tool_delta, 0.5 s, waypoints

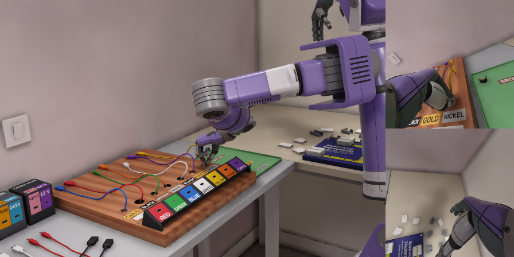R 520 208 1940, 9 88 -47, -22 47 85, 96, tips 15 -12 123, 21 106 124, 4 106 125, -13 107 122. L 17 584 1522, -17 97 16, 93 21 -30, 0, tips 15 -41 124, 16 -54 125, 7 -44 67, -10 -41 60. Base. Camera 645, -1 29 96, 100 5 0

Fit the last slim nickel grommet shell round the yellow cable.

R500500500t500500500 L498501502504502500500t501495499i501505498m500500500r500500500 B500500500
